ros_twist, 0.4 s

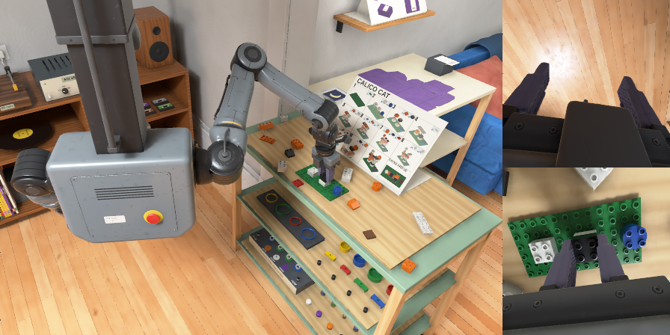R 251 -628 838, 10 -18 -98, -88 -48 0, 30. L 535 173 602, 0 0 -100, 0 -100 0, 94. Base. Camera -819 -205 1755, 77 -11 -62, -12 -99 2

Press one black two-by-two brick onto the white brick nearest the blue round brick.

right_twist: {linear: {x: 0.004, y: -0.003, z: 0.020}, angular: {x: 0.00, y: 0.00, z: 0.00}}
right_gripper: {position: 0.044}
left_twist: {linear: {x: 0.000, y: 0.000, z: 0.000}, angular: {x: 0.00, y: 0.00, z: 0.00}}
left_gripper: {position: 0.094}
cmd_vel: {linear: {x: 0.000, y: 0.000}, angular: {z: 0.000}}
